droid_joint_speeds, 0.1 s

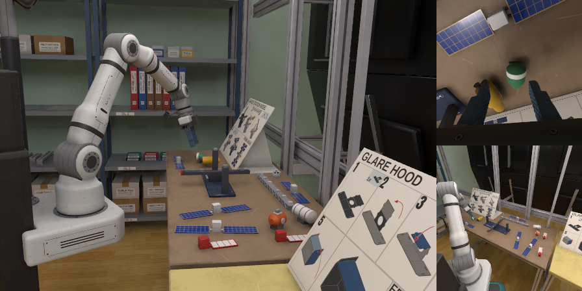R joints -23 26 97 -20 53 -98, 603 161 92, 21 -22 -95, 74 68 1, 50. Torso joints 357. Base. Camera -297 -1170 429, 60 77 -21, 79 -61 2

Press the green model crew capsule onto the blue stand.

[0.04, 0.24, -0.11, -0.04, -0.10, 0.20, 0.47, 0.001, 0.000, 0.000, 0.00]
